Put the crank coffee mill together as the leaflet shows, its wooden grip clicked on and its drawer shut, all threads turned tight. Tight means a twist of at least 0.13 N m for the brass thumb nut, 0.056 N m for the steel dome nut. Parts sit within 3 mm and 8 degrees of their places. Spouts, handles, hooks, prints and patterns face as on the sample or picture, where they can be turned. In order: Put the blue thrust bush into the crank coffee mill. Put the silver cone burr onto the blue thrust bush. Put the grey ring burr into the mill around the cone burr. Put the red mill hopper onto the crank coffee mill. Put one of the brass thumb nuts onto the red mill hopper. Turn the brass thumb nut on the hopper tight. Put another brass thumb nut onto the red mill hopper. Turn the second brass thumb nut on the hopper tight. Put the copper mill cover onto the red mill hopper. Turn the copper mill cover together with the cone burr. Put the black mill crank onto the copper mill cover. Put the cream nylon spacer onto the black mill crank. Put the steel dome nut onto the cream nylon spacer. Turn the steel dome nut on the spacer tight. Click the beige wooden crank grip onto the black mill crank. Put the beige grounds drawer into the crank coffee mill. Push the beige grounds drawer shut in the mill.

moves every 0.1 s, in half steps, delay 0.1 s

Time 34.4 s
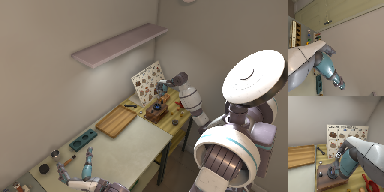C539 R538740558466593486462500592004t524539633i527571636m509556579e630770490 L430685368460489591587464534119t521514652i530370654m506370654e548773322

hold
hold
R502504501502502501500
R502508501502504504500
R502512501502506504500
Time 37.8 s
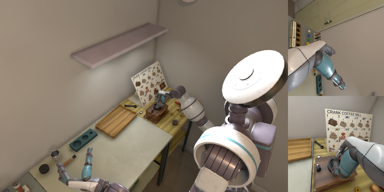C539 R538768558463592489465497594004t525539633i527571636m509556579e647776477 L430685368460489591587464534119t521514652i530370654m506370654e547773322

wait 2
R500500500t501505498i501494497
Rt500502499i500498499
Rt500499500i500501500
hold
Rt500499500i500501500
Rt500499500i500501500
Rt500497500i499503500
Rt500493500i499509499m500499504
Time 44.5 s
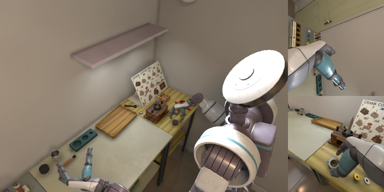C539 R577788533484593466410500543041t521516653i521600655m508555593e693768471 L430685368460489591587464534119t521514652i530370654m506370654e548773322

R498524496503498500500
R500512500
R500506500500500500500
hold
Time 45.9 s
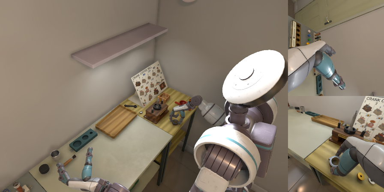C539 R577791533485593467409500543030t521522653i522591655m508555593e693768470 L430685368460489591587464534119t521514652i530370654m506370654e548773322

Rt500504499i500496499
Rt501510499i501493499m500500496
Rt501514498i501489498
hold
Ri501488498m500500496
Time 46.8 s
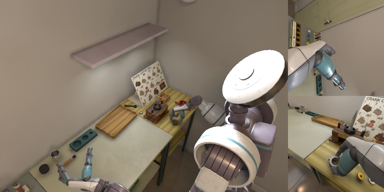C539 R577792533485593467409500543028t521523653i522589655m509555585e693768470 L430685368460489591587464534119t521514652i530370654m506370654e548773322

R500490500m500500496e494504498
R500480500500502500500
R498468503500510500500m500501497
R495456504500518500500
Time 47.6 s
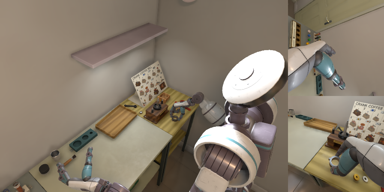C539 R574778534478593471420500561029t521524653i522589655m509556579e687771468 L430685368460489591587464534119t521514652i530370654m506370654e547773322

R469436520501538498500e438520500
R468436521501538498500e432518506
R466438520500538500500e429516514
R463440521500538500500
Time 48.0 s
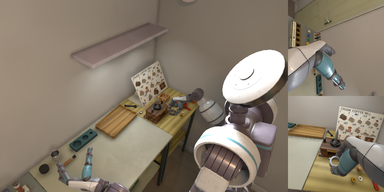C539 R568766538471593477437500578029t521524653i522589655m509556579e678774469 L430685368460489591587464534119t521514652i530370654m506370654e548773323

R463444521501538498500
R462444522501538498500
R461448521501536498500
R461450521500536500500
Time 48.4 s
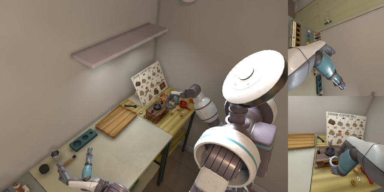C539 R560753544466593487464500593028t521524653i522589655m509556579e657777474 L430685368460489591587464534119t521514652i530370654m506370654e548773322

R462454522500538500500
R462460522501538498500
R459464523501538498500
R461468521501538498500e434484534
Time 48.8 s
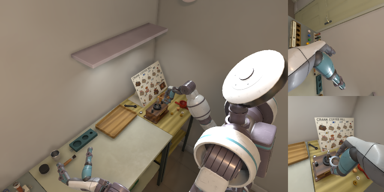C539 R552744549463593496490500600028t521524653i522589655m509556579e640776479 L430685368460489591587464534119t521514652i530370654m506370654e548773322

R462474519501538498500e453478545
R465482522501538498500e453480538
R466490520500536500500e444486517
R470498515500534500500
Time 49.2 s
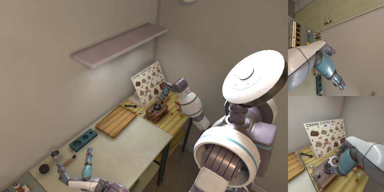C539 R545740554464593507517500598028t521524653i522589655m509556579e629772485 L430685368460489591587464534119t521514652i530370654m506370654e548773322

R475504511500530500500
R481510509501524498500
R489510505501516498500
R495508504500510500500
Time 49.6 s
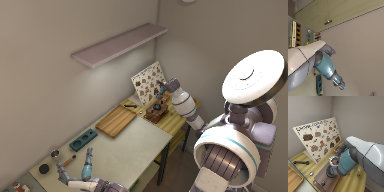C539 R540741557466593514536500593028t521524653i522589655m509556579e621771484 L430685368460489591587464534119t521514652i530370654m506370654e548773322

R499504502500506500500
hold
hold
hold
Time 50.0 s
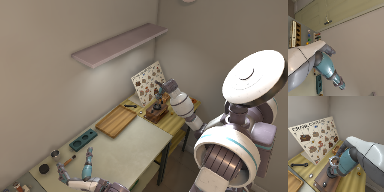C539 R540742557467593515540499592028t521524653i522589655m509556579e621771483 L430685368460489591587464534119t521514652i530370654m506370654e548773322

hold
R499504502499502502500
R500510503498502503500
R500522503496502502500
R502532501499502502500
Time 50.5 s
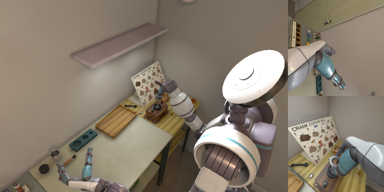C539 R539743557466593515541500591028t521524653i522589655m509556579e621771483 L430685368460489591587464534119t521514652i530370654m506370654e548773322

R502542501e523512482
R503550500500502500500e528514481
R502552501e527512480
R500554500e525512476
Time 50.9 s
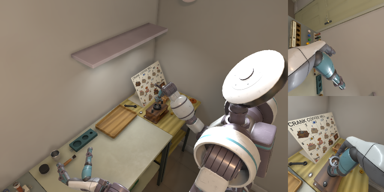C539 R540753558466593514542502591028t521524653i522589655m509556579e626774478 L430685368460489591587464534119t521514652i530370654m506370654e548773322

R500550500e527512480
R501550498e537508497
R501536498e538502512
R501522498e532498518
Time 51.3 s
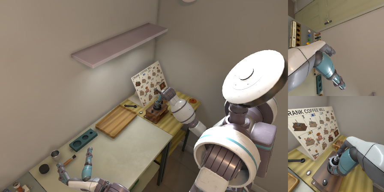C539 R540764558466593515542501591028t521524653i522589655m509556579e632776477 L430685368460489591587464534119t521514652i530370654m506370654e548773322

R500508500
hold
R500498500
hold
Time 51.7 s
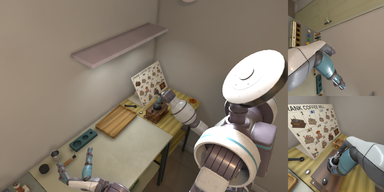C539 R540765558466593515542501591028t521524653i522589655m509556579e634775478 L430685368460489591587464534119t521514652i530370654m506370654e548773322

hold
R502502501
R500504500
R500508500
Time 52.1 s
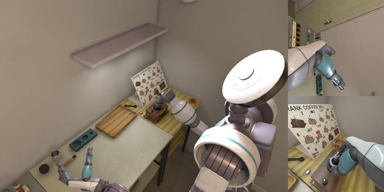C539 R540766558466593514542501591028t521524653i522589655m509556579e634775478 L430685368460489591587464534119t521514652i530370654m506370654e548773322

R500508500
R501508498
R501506498
Rt500512498i502487497m500500499
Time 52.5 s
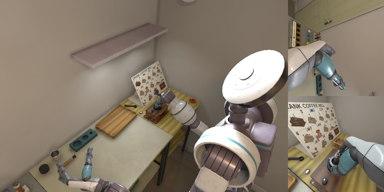C539 R540768558466593515542501591028t521524653i522589655m509556579e635776477 L430685368460489591587464534119t521514652i530370654m506370654e548773322

hold
hold
R500500500t500506499i501493499
Rt501500500i500500501m500500501
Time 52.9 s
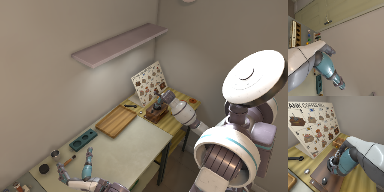C539 R540768558466593515542501591028t521524653i522589655m509556578e635776477 L430685368460489591587464534119t521514652i530370654m506370654e548773322

Ri500501500
Rt501500500
Rt500499500i500501500
Ri500501500
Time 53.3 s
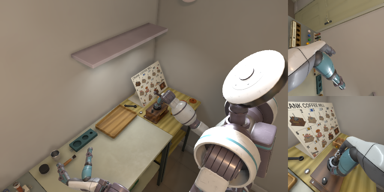C539 R540768558466593515542501591031t521521653i522591655m509556579e635776477 L430685368460489591587464534119t521514652i530370654m506370654e548773322

Rt500495500i499506500
Rt500491500i499512500m500499506
Rt500489500i499515499m500500507
Rt500489500i500512499m500500507
Rt500490500i500509500m500500507
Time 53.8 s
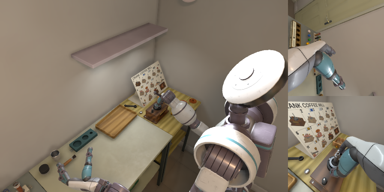C539 R540768558466593515542501591047t521512653i521604655m509555585e635776477 L430685368460489591587464534119t521514652i530370654m506370654e548773322

Rt500492500i500507500m500499506
Rm500499505
Rt500499500
hold
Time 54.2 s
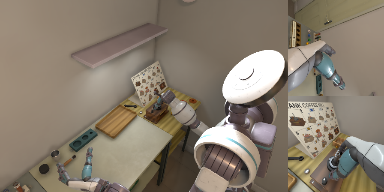C539 R540768558466593515542501591059t521504653i521612654m509554592e635776477 L430685368460489591587464534119t521514652i530370654m506370654e548773322

Rm500500501
R500496500
R500486500
R504470501
R512454501
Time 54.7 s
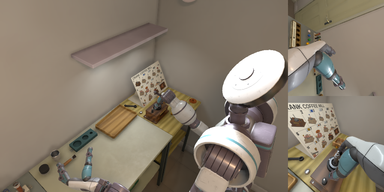C539 R540765558466593515542501591059t521504653i521612654m509554593e634775478 L430685368460489591587464534119t521514652i530370654m506370654e548773322

R530452502e508494520
R554460504e531496519
R579480509
R596500517500500500500
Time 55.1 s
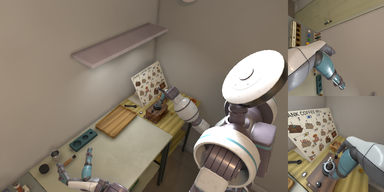C539 R548758558465593515542501591059t521504653i521612654m509554593e636775480 L430685368460489591587464534119t521514652i530370654m506370654e548773322

R606518524501500498500
R605528528
R600536532501502498500e595500479
R595540538e593496480
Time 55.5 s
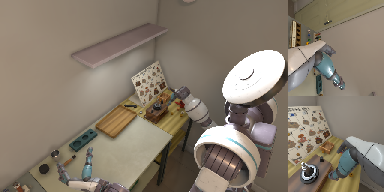C539 R571762564466593515542501591059t521504653i521612654m509554593e658776476 L430685368460489591587464534119t521514652i530370654m506370654e548773322

R594544544e587494481
R592546550e578492479
R588546552e572490482
R583540556e562488488
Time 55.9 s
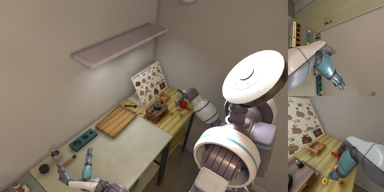C539 R590771574466593515542501591059t521504653i521612654m509554593e675774472 L430684368460489591587464534119t521514652i530370654m506370654e548773322

R574538555503502500500e552488493
R560528550e540488499
R543518540
R528512527
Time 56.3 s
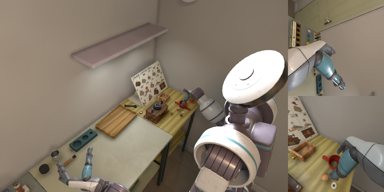C539 R603777584466593516543500590059t521504653i521612654m509554593e683772472 L430684368460489591587465534119t521514652i530370654m506370654e547773322

R514506515
R507502505
hold
hold
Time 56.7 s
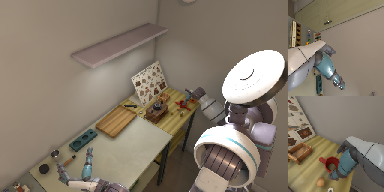C539 R605778586467593517543499590059t521504653i521612654m509554593e684771472 L430685368460489591587464534119t521514652i530370654m506370654e548773322

R500500500
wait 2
R496506502
R491516506
R488530506
R488538506500502500500
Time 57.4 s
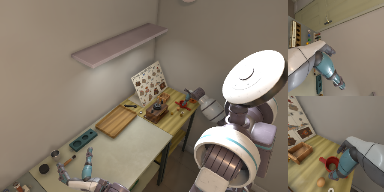C539 R604780586467593517543499590059t521504653i521612654m509554593e683772472 L430685368460489591587464534119t521514652i530370654m506370654e548773322

R493536503
R497526500
R500514500
hold
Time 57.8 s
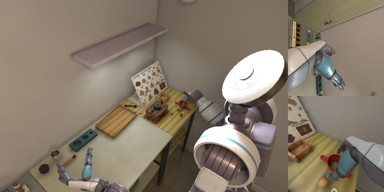C539 R603786587467593517544500590059t521504653i521612654m509554593e682773470 L430685368460489591587464534119t521514652i530370654m506370654e547773322

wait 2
Rt500504500i500495500
Rt500506500i500494500
Ri500494500
Rt500505500i500494500
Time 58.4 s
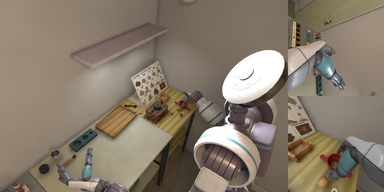C539 R603787587467593517544499590053t521508653i521607654m509554593e682773470 L430685368460489591587464534119t521514652i530370654m506370654e548773322

Rt500505500i500494500
Ri500494500
Rt500499500i500494500
Rt500503500i500496500m500500499
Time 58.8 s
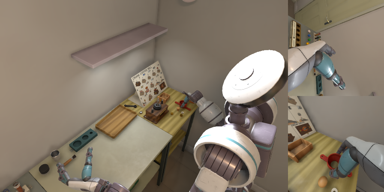C539 R603787587467593517544499590046t521512653i521602654m509554593e682773470 L430685368460489591587464534119t521514652i530370654m506370654e548773322

Rt500508500i501493500m500500497
Rt501514500i502490500m500499496
Rm500500496
Rt501514499i502487499m500500496
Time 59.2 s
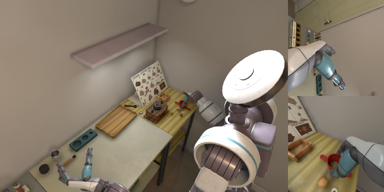C539 R603787587467593517544499590045t521512653i521601654m509554590e682773470 L430685368460489591587464534119t521514652i530370654m506370654e548773322

Rt500513499i501487499m500500496
Rm500500496
Rm500500496
R500494500
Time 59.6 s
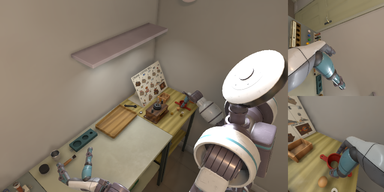C539 R603787587467593517544499590044t521513653i521601655m509554585e682773470 L430685368460489591587464534119t521514652i530370654m506370654e547773322

R498486499500498500500t501512499m500500496
R494478501500492500500e513490519
R490472503500484500500
R481466506500474500500m500501498
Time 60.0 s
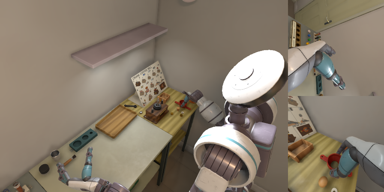C539 R602784587466593516541499591044t521513653i521601655m509554581e684771473 L430685368460489591587464534119t521514652i530370654m506370654e547773322

R467458508500468500500
R453452511500464500500
R441446510499460502500
R435442508499460502500
